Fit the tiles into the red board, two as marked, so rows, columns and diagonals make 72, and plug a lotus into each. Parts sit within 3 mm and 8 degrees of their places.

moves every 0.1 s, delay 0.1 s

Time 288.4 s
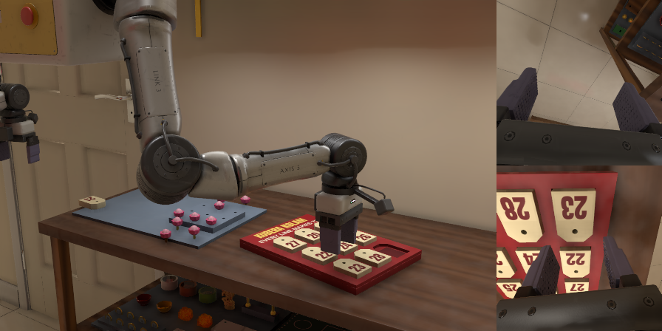C515 R538608508500600499449499414060e461562476 L334598638500600500594500467094e298557565

R454500534500472501500
R455501534501472501500
R455501533501472500500
R454501533500472500500e490494490
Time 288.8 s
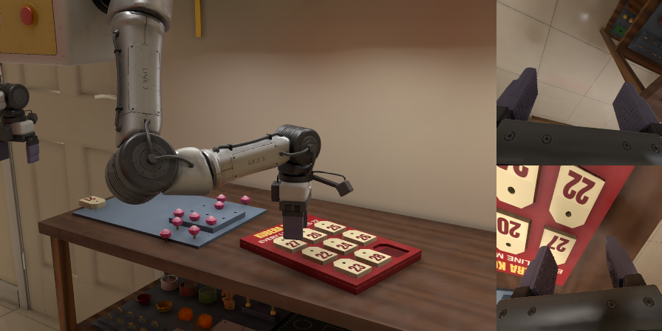C515 R520607521500600499484499401060e454560473 L334598638500600500594500467094e298557565

R454500533500473501500e495495492
R455500533500473501500
R455500534500472501500
R454500534501472500500
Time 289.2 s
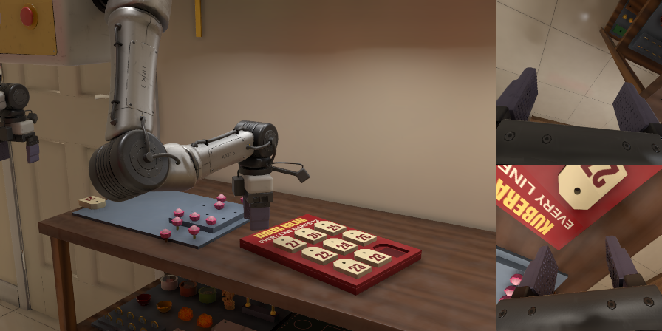C515 R500607535500600499525499403060e451558470 L334598638500600500594500467094e298557565

R455500533501473500500
R455501533500473501500
R455500533500473501500
R455500533500472500500
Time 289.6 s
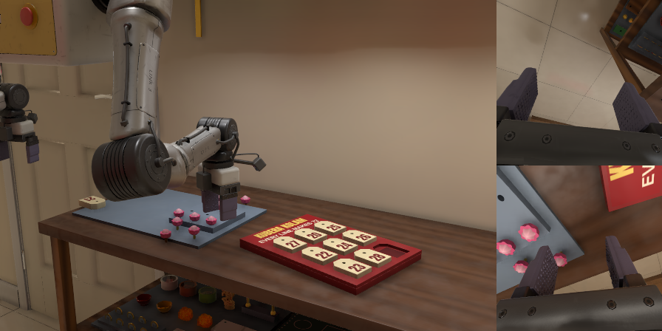C515 R480608549500600499563499422060e452560472 L334598638500600500594500467094e298557565

R455500533500472500500
R455500533500473501500
R455500533500473501500
R455501533500473501500
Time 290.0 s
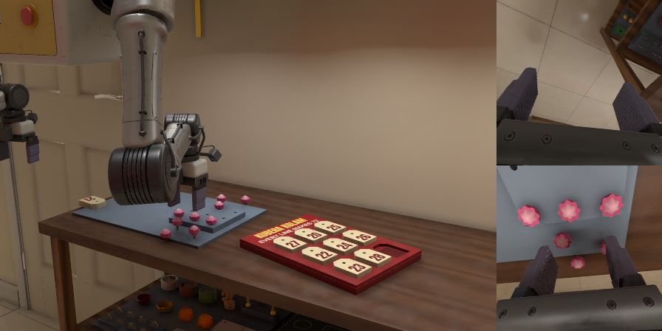C515 R457607565501600499591499459060e455567486 L334598638500600500594500467094e298557565

R456500533501473501500
R456500533501473500500
R455500533500472500500
R455500533500472501500
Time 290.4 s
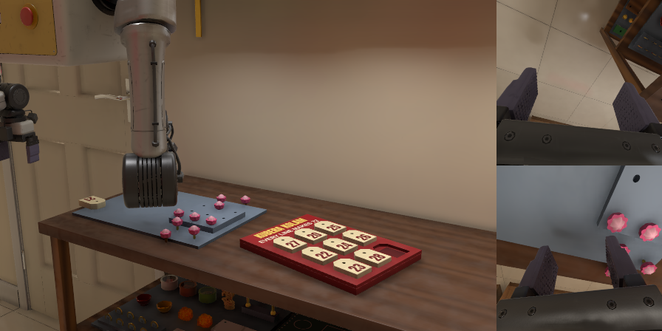C515 R440608577501600500600499495060e454572498 L334598638500600500594500467094e298557565

R455500533500473501500
R455500533500473500500
R455500533500473500500
R455500533500473501500
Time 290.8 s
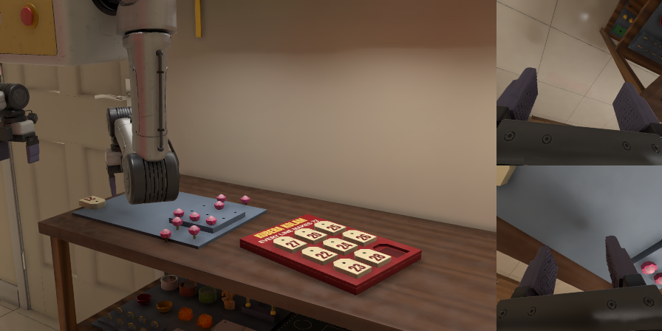C515 R420608592501600500593499537060e450576517 L334598638500600500594500467094e298557565

R456502532500473501500
R458504530500475501500
R467507524500482501500
R477510517500489501500
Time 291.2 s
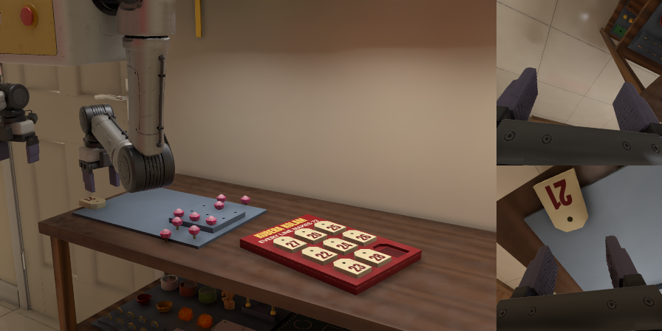C515 R398609607501600500568500573060e442575541 L334598638500600500594500467094e298557565

R489507508500495500500
R497502502
hold
hold
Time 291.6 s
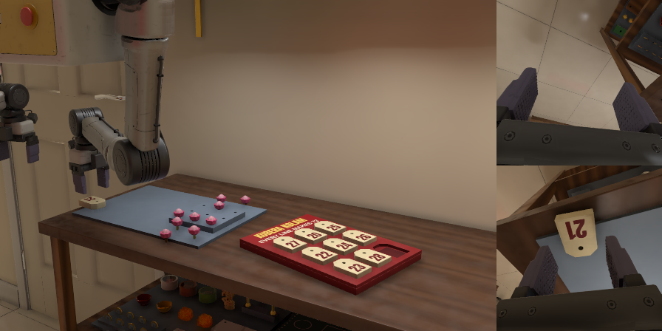C515 R394611610501600500563500578060e441574544 L334598638500600500594500467094e298557565

R500510500
R500519500
R500520499
R500516500500500501479
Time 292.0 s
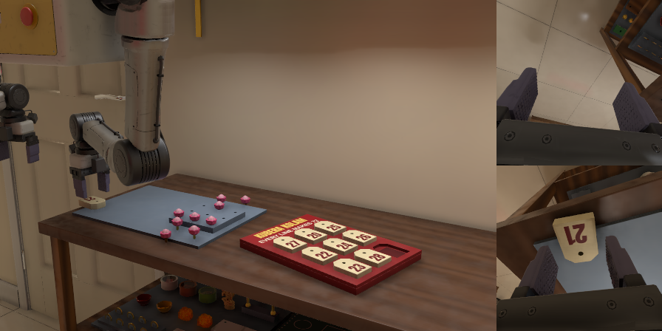C515 R394615610500600500563500577060e441574543 L334598638500600500594500467094e298557565

R500510500
R500505500
hold
hold
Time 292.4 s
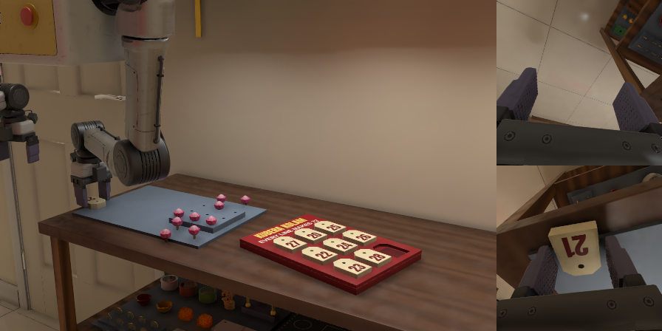C515 R394620610500600500563500577057e441574543 L334598638500600500594500467094e298557565

hold
R500500500
hold
hold
R501486499500503500500
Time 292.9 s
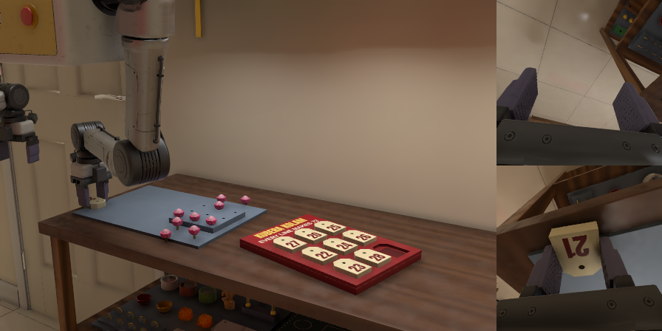C515 R394620610500600500563500577047e441574543 L334598638500600500594500467094e298557565

R504471498500507500500
R517466492500515500500
R531469485500522499500
R543481478500525499500
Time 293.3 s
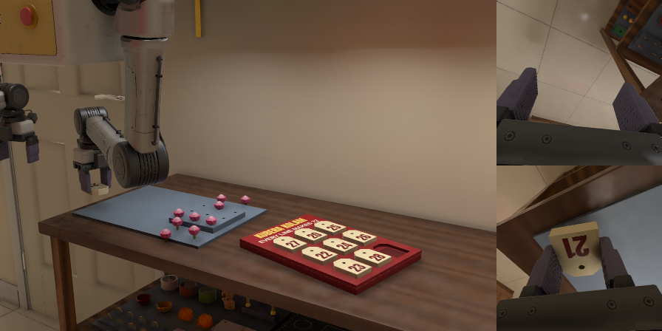C515 R399609608499600500575500566047e441575540 L334598638500600500594500467094e298557565

R549493476500526500500
R551499475499526500500
R551500475499526499500
R550501475500526499500
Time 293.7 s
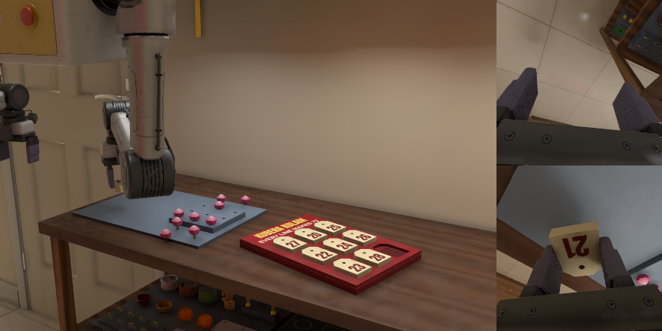C515 R420605597499600500595501533047e448576525 L334598638500600500594500467094e298557565

R551501474500526500500
R551501474500526500500
R551500475500526499500
R550500476500526499500
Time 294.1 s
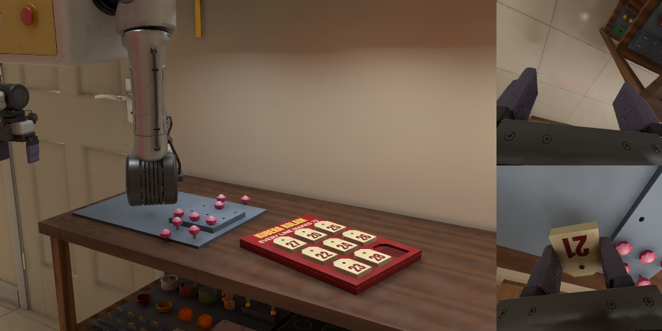C515 R445605585500600500599500488047e453574505 L334598638500600500594500467094e298557565

R550500475500526500500
R550500475500526500500
R550500475500525499500
R550500476499525499500
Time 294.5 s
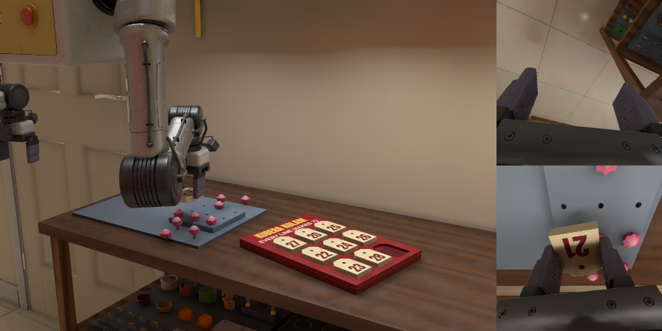C515 R467605575500600501587500451047e455571494 L334598638500600500594500467094e298557565

R550500475499526500500
R550500475500526500500
R550501475500526500500
R550501476500525499500
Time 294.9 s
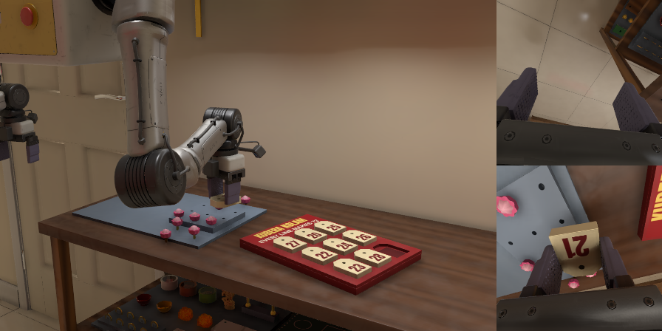C515 R487605565500600500565500424047e456570491 L334598638500600500594500467094e298557565

R550500476500525499500
R551500476500526500500
R551500476500526500500
R550499476499526499500
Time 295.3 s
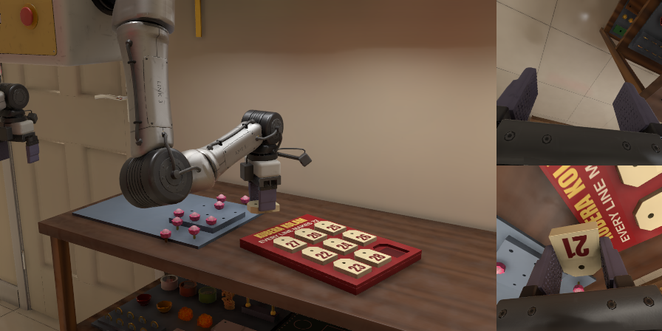C515 R512606553500600501526501404047e459570492 L334598638500600500594500467094e298557565

R550499475499525499500
R550500475500525500500
R551500476500526500500
R551500476500526499500
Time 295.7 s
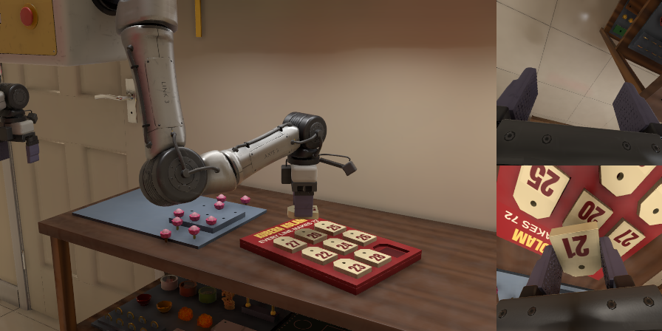C515 R531605544500600501492500400047e465570496 L334598638500600500594500467094e298557565

R550500476499525499500
R550501476499525500500
R551503476500526500500
R549510477500526499500
